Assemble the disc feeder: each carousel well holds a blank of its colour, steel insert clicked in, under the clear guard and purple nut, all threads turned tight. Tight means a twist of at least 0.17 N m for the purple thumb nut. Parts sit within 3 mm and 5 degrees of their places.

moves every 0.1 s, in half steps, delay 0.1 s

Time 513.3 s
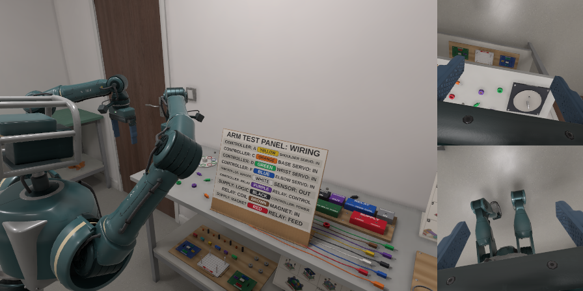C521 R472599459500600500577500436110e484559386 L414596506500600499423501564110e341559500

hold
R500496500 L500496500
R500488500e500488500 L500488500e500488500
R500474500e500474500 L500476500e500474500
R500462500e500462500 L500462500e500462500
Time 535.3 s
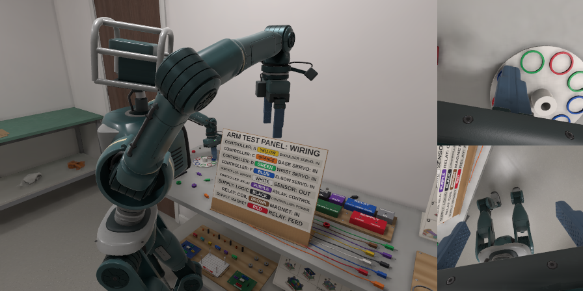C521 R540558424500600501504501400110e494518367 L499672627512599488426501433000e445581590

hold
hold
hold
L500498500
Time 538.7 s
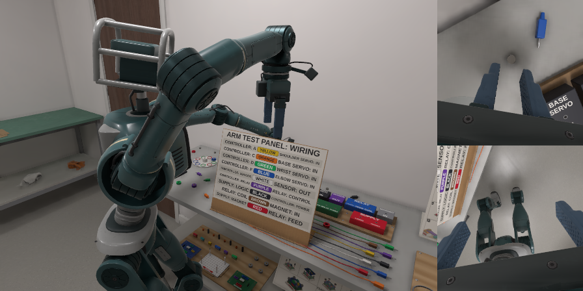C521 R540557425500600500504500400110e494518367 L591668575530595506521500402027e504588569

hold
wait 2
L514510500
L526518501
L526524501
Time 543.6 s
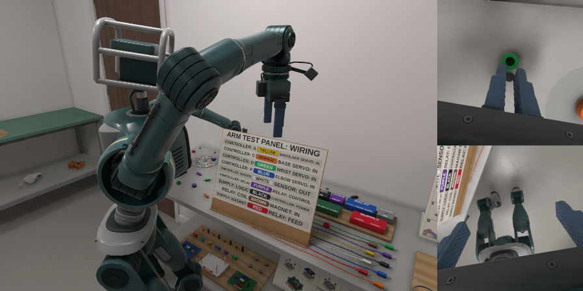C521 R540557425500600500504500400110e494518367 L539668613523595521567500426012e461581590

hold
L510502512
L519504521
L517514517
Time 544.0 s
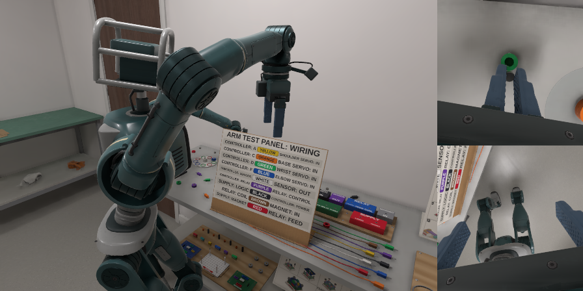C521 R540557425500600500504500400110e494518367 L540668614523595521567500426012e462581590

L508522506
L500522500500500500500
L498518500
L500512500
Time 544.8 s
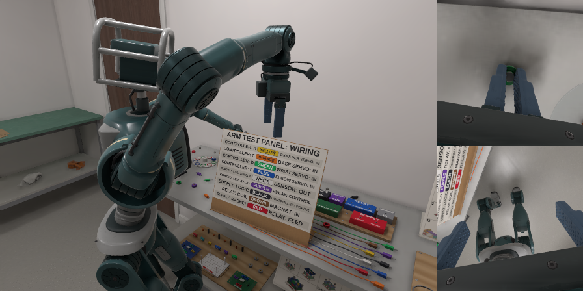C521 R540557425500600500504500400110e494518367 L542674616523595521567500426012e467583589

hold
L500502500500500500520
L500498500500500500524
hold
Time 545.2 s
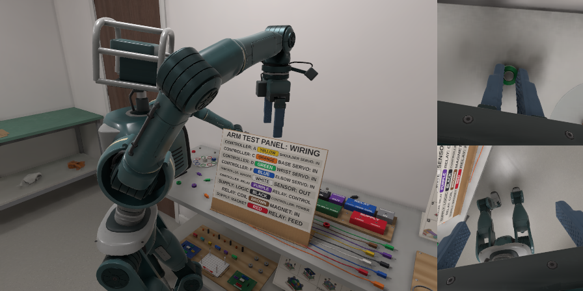C521 R540557424500600501504501400110e494518367 L542674616523595521567500426021e467583589

hold
hold
L502500500
L502504500
L500510500
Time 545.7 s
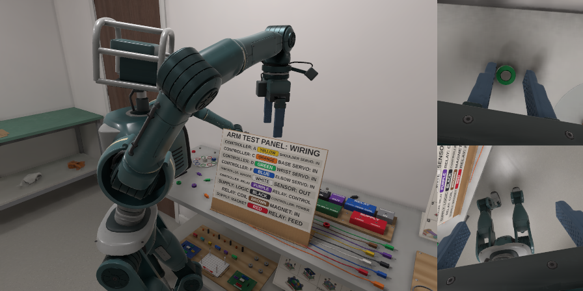C521 R540557425500600501504501400110e494518367 L542674616523595521567500426036e467583589

L500510500
L500506500500500500465
hold
hold
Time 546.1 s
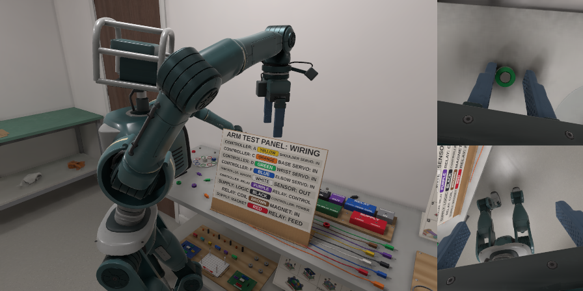C521 R540557425500600500504500400110e494518367 L542675616523595521567500426031e468583588

hold
L500496500
L498480500
L492458500
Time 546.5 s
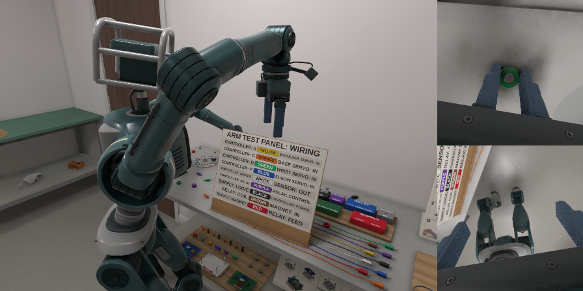C521 R540557425500600500504500400110e494518367 L542675616523595521567500426024e468583588

L466438503500496500500
L434432504500492500500
L404450505498490500500
L384474506498488500500e382498494
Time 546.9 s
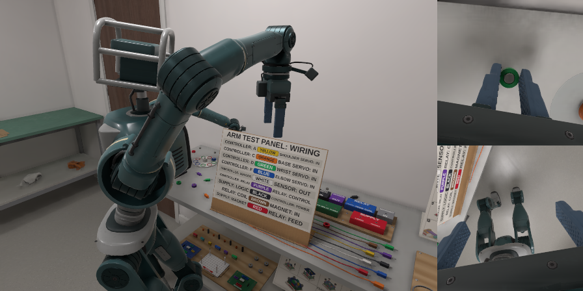C521 R540558425500600500504500400110e494518367 L535664617523595522569500428024e456581590

L378498508500486502500e384506484
L378512506500486502500
L392530504498488500500
L408546505498490500500
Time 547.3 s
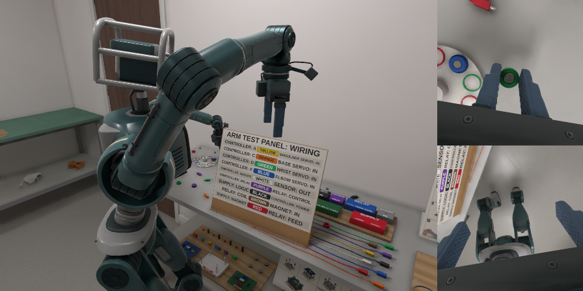C521 R540557425500600500504500400110e494518367 L511661618520595524575500434024e432581588

L442546504
L472536501500498500500
L490520500
hold
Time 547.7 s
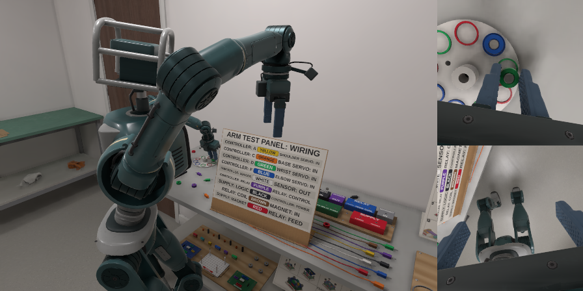C521 R540557425500600500504500400110e494518367 L497670618519595524579499438024e424580585

hold
L504500508
L510502512
L508508510
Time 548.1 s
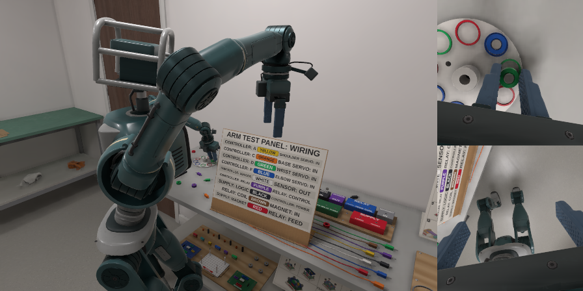C521 R540557424500600501504501400110e494518367 L497670619519595524579500438024e425580586

L502514504
L500514502
L500510500
L500508500
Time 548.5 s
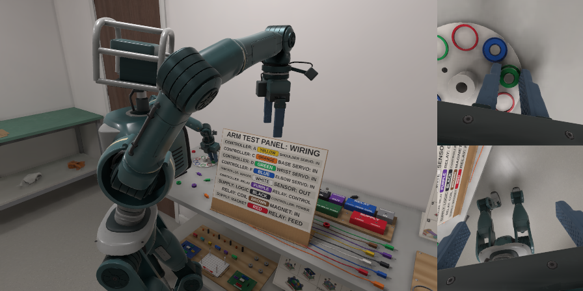C521 R540557425500600500504500400110e494518367 L498673620519595524579500438024e427580586

L500508500
hold
hold
L500498500e494504498
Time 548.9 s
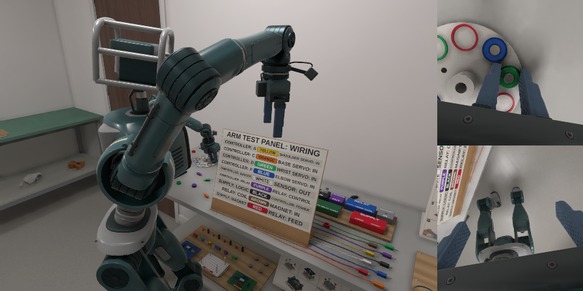C521 R540557424500600501504501400110e494518367 L498673620519595524579500438024e428580587

L498488500500500500500e486504496
L500486500e488504496
hold
hold
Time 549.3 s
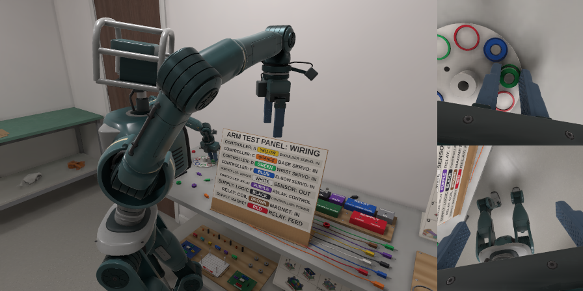C521 R540557425500600501504501400110e494518367 L498671620519595524579500438024e426581586

hold
L500502500
L502504500
L502508500
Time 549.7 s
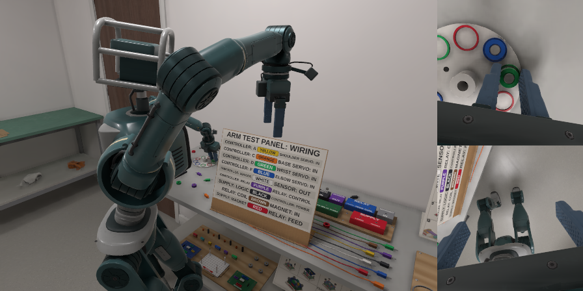C521 R540557425500600500504500400110e494518367 L498672620519595524579500438024e426581586

L502510500
L500508500
L500506500
hold
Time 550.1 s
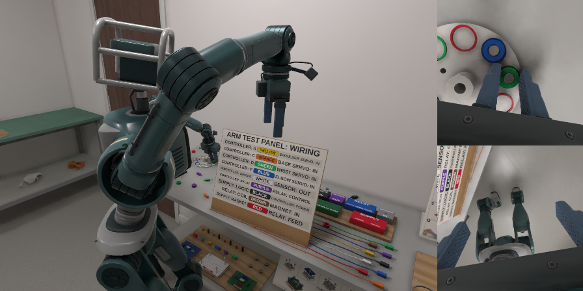C521 R540557424500600501504501400110e494518367 L498673620519595524579500438024e428581586

hold
hold
L500504500500500502510
L500502500500500502509
hold
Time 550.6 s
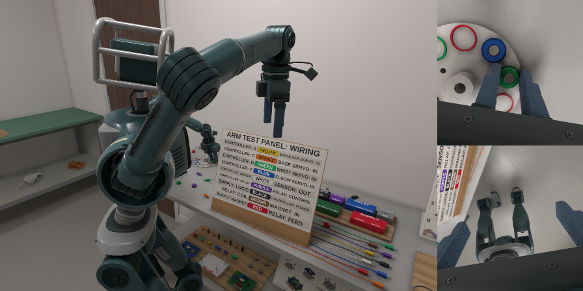C521 R540558424500600501504501400110e494518367 L498673620519595525579500438029e428581587

L500496498
L498490498
L500486500
L502488504
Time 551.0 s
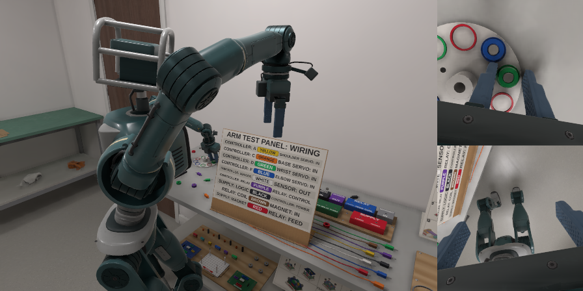C521 R540557425500600501504501400110e494518367 L498673620519595525579501438033e427581586

L506492506
L506496506
hold
hold
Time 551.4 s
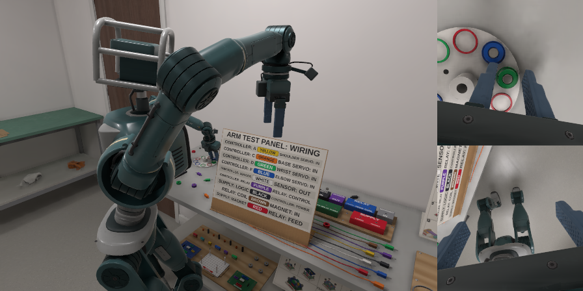C521 R540557425500600500504500400110e494518367 L499671621519595525579501438033e427581586

L500500500500500498467
hold
hold
hold
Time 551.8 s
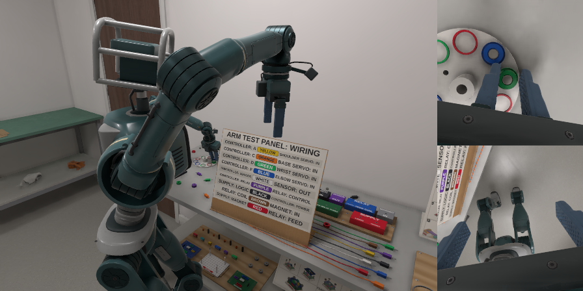C521 R540557425500600500504500400110e494518367 L499671621519595525579500438020e427581586

hold
hold
hold
L500506500
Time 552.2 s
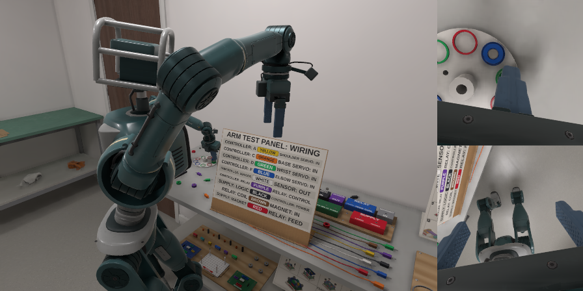C521 R540557425500600500504500400110e494518367 L499671621519595525579500438000e427581586

L500514500
L500522500
L498526500
L498516500498500502500
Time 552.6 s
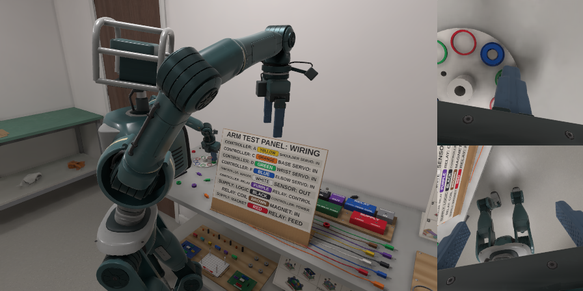C521 R540557424500600501504501400110e494518367 L499672621520595525579500438000e428580587

L498506500
L498502500
hold
hold
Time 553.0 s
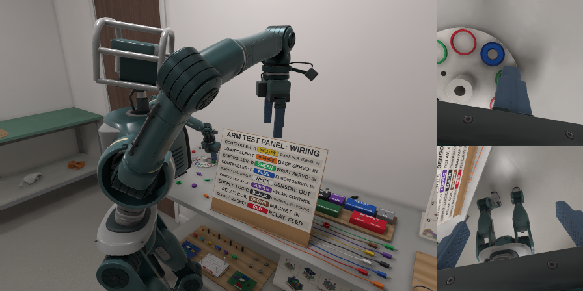C521 R540558425500600500504500400110e494518367 L499672621519595524579500438000e428580587

hold
L498496500
L498488500500500500527
L502470496
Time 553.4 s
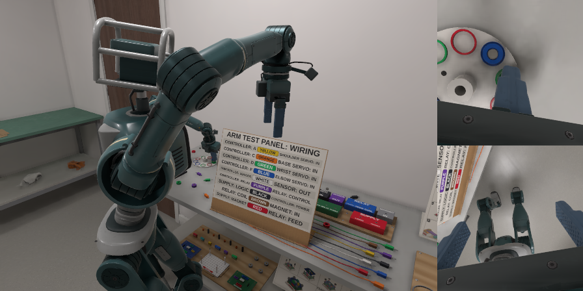C521 R540557425500600501504501400110e494518367 L499672621519595524579500438000e428580587

L506454486498500502500e480502493
L520448449494500506500e492500498
L535454409490500510500e512498504
L546468386488500512500e532498511
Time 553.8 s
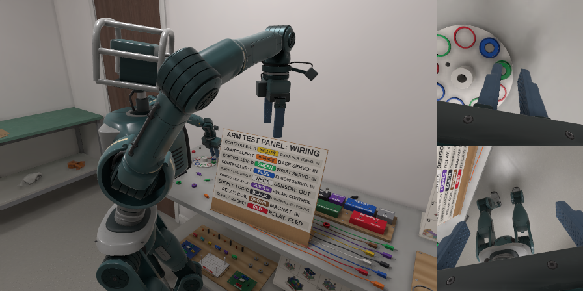C521 R540557425500600500504500400110e494518367 L500663616518596522579500438026e425580586

L550480380486500512500e549500516
L552488374484500511500e565502516
L548496372484500511500e575502517
L548498372484500511500
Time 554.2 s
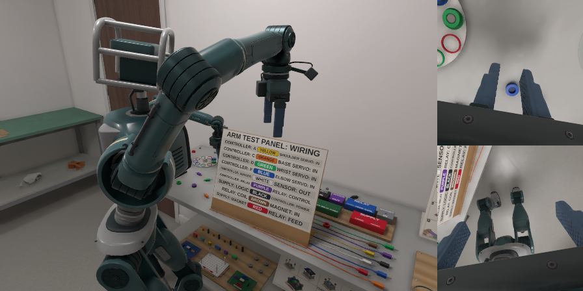C521 R540557425500600500504500400110e494518367 L511658591510599513579500438027e434580588

L548500370484500511500
L548502372484500511500
L548506370484500511500
L550512372486500512500
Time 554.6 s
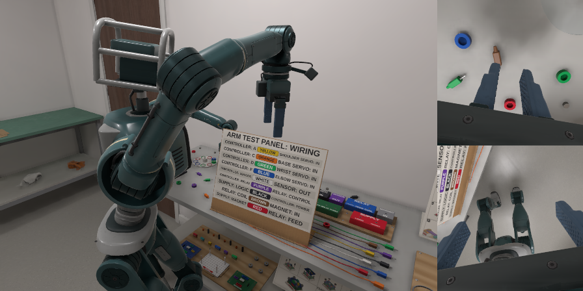C521 R540557425500600500504500400110e494518367 L521658564501600502579500438027e454580590

L548520376486500512500e619500476
L546526382486500512500e615500466
L540530397486500510500
L527534427490500506500
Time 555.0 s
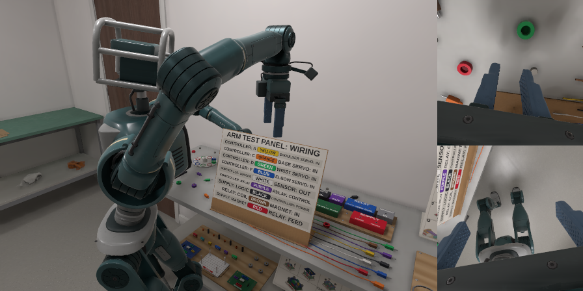C521 R540557425500600500504500400110e494518367 L531662538492599491579501439027e479581585

L517530457494500502500
L507518482
L502506496
hold
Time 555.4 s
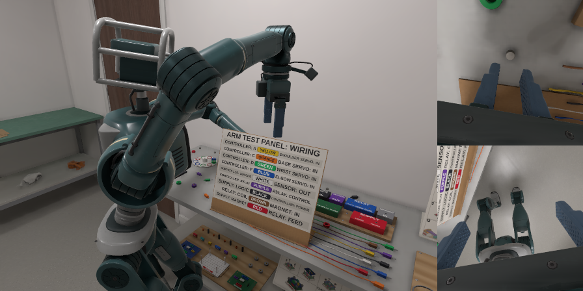C521 R540557425500600500504500400110e494518367 L535668527489599486579500439027e490583580

hold
hold
L500516504
L500532508
L500536506
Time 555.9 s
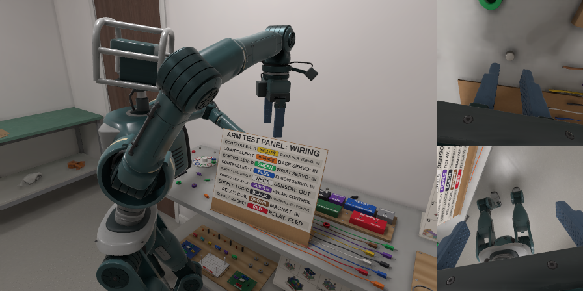C521 R540557424500600501504501400110e494518367 L535669527490599486579500439027e490584580

L500528502
L500518500
L500510500
hold
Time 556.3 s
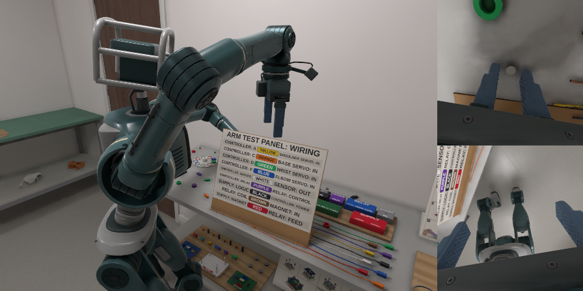C521 R540557425500600500504500400110e494518367 L535675528490599486579500439027e491586579

hold
L500500500500500500473
hold
hold
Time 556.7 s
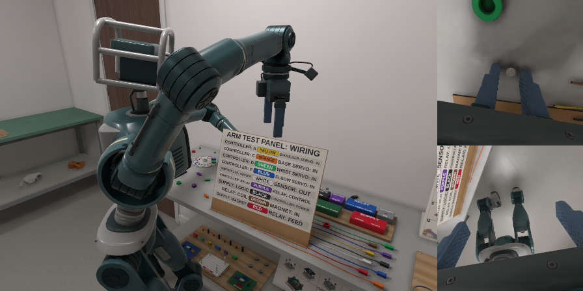C521 R540557425500600500504500400110e494518367 L535676528490599486579500438021e491586579

hold
hold
hold
L500496500
L500480502
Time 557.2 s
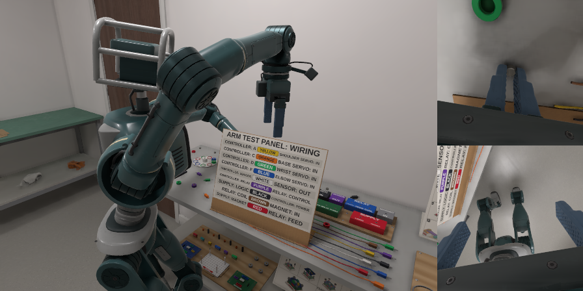C521 R540557425500600500504500400110e494518367 L535676528490599486579500438011e491586579

L500460506
L505444528
L510440556
L513464577
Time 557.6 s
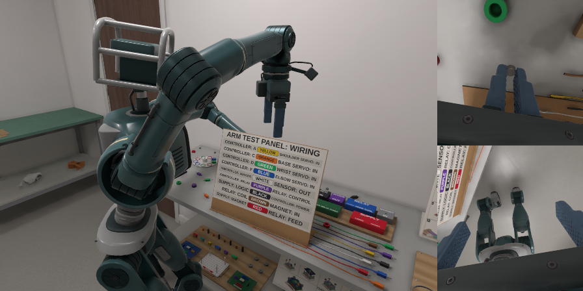C521 R540557424500600501504501400110e494518367 L536667532490599486579500439011e488584581

L513498581
L510520556
L507526530
L504518510
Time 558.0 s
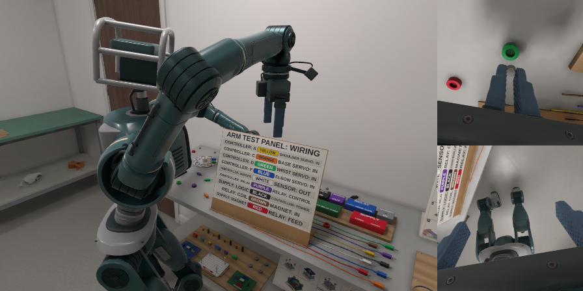C521 R540557425500600500504500400110e494518367 L538666546489598486579500439011e482583584

hold
L500502500
hold
L498502500
L498512500
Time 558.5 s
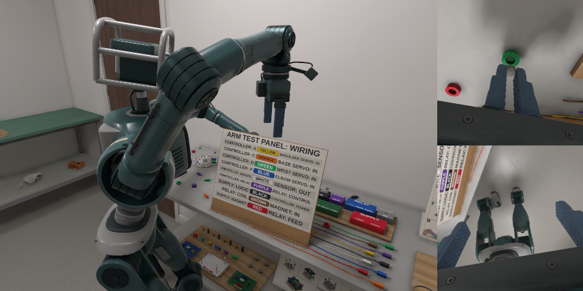C521 R540557425500600500504500400110e494518367 L538668546490599486579500438011e482583584

L496524500
L498526498e508502496
L500520498e508502496
L502512500e508502496
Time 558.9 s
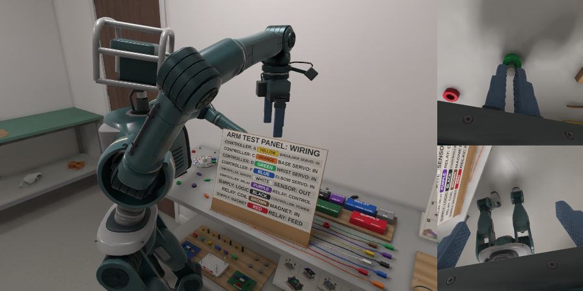C521 R540557425500600500504500400110e494518367 L538672546489599486579500439011e483584583

L498510500
L500508500
L500508500
hold
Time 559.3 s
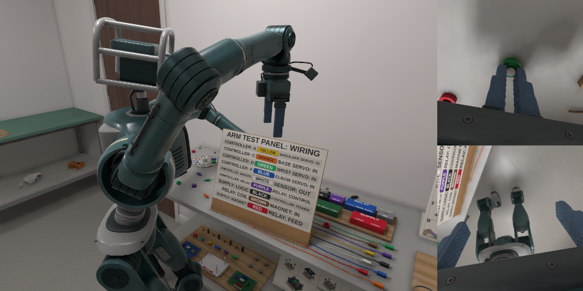C521 R540557425500600501504501400110e494518367 L538674546490599486579500439011e484585583

hold
hold
L500502500500500500521
L500500500500500500524
L500498500
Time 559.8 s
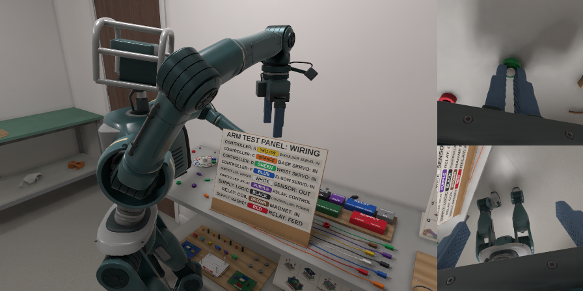C521 R540557424500600500504500400110e494518367 L538674546490599487579500439011e484585583

hold
hold
L500500500
L500506500
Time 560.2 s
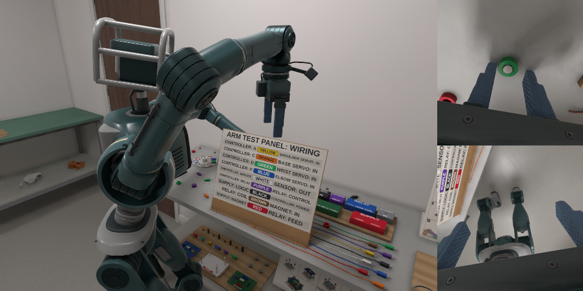C521 R540557425500600500504500400110e494518367 L538674546490599487579500439035e484585583

L500510500
L500508500
L500504500500500500465
L500502500
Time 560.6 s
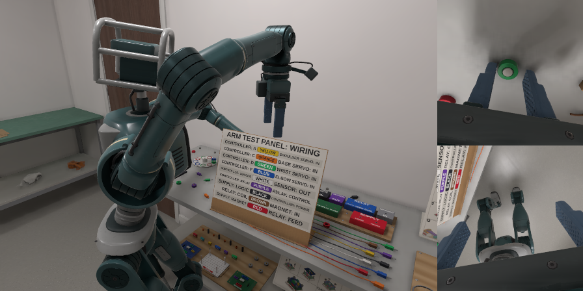C521 R540557425500600500504500400110e494518367 L538675546490599487579500439035e484585583

hold
hold
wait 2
L500496500
L498476502
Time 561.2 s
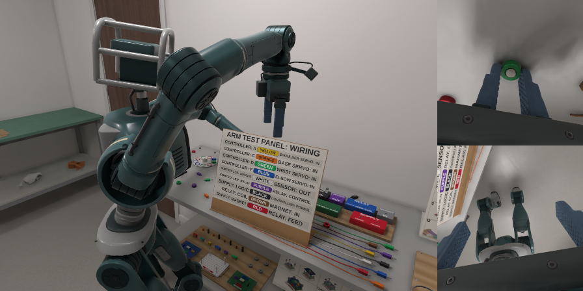C521 R540557425500600500504500400110e494518367 L538676546489599487579500439024e484585583

L492452510
L469434535
L442432564
L421444587
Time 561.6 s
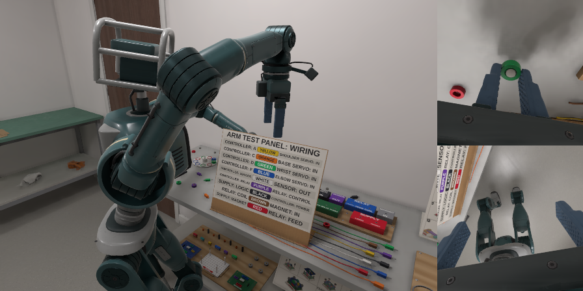C521 R540558424500600501504501400110e494518367 L535667549490599487579500438024e478582585

L413464597
L406480601
L406492603
L406500601
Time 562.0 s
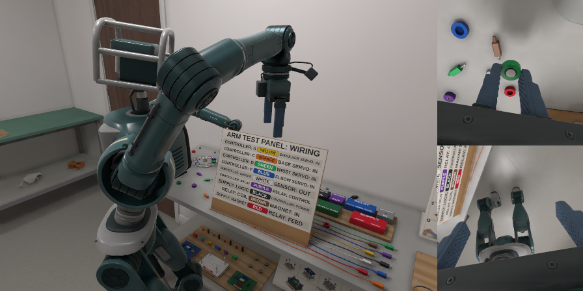C521 R540557425500600501504501400110e494518367 L517658569490599486579499439024e453580590

L408506603e410502487
L408516603500500502500e423502483
L411526597e442500486
L417538591e458502487
